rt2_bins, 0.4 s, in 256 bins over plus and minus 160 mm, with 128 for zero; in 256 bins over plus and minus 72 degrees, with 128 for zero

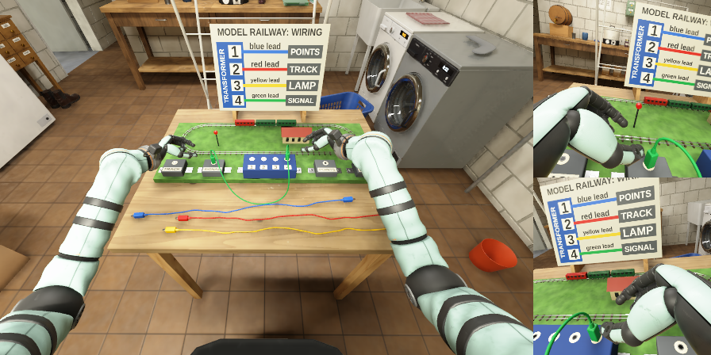R 646 -113 136, 22 78 -59, 97 -25 3, 17, tips 13 19 104, 13 59 106, 5 37 62. L 643 225 117, 33 -76 -56, -94 -33 -10, 17, tips 13 -18 104, 12 -60 105, 6 -36 62. Base. Head 0 40. Camera 153 1 549, 66 0 -75, 0 -100 0

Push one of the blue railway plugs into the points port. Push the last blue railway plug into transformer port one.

0 123 123 129 120 128 130 202 128 128 128 128 128 128 128 128 128 121 134 130 136 130 127 201 128 128 128 128 128 128 128 128 128 128 128 128 128 128
